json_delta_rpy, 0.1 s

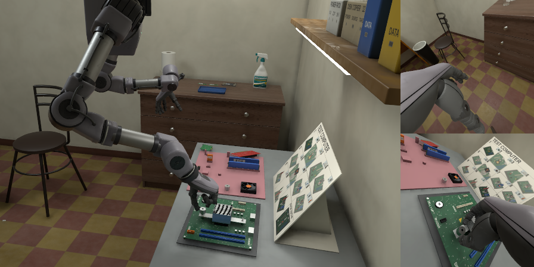R 290 -403 66, -1 -1 -100, 97 25 -1, 12, tips 15 27 124, 22 66 125, 5 44 74, -11 40 66, -27 38 59. L 218 359 139, 38 2 -92, 69 -67 27, 96, tips 15 12 123, 26 -105 124, 5 -106 125, -16 -106 122, -40 -102 103. Base. Camera 143 -1356 713, 12 92 -38, 99 -11 4

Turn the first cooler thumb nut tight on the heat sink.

{"right": {"position": {"x": 0.3, "y": 0.4, "z": -0.2}, "rotation": {"roll": -0.1, "pitch": 0.0, "yaw": 10.6}}}
